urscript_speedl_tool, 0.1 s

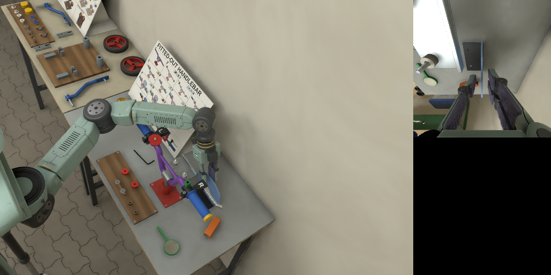R 165 1139 722, 19 94 -29, 83 0 55, 24. Base. Camera 1263, 11 78 62, 99 -14 0

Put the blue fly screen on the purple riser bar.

speedl(in_tool([0.004, -0.002, 0.037, 0.00, 0.00, 0.00]), a=5)
rq_move(203)
set_base([0.000, 0.000, 0.00])
